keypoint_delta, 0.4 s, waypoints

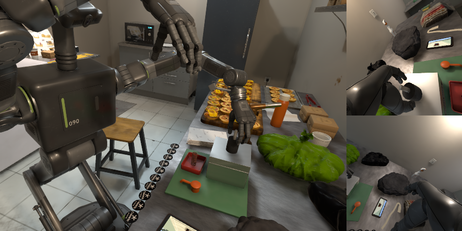R 9 105 466, 0 100 0, 78 0 -62, 96, tips 15 -12 123, 21 106 124, 4 106 125, -13 107 122, -28 104 102. L 266 418 665, 0 100 0, -26 0 97, 56, tips 18 -11 125, 23 -82 126, 5 -81 125, -10 -40 60, -22 -40 54. Base. Camera 606, 3 46 89, 100 -7 0

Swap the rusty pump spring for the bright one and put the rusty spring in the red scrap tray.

R499500500501500500501500500 L451500465503500496497500504t497498500i500501500m501500500r500500503l500501504 B500500500
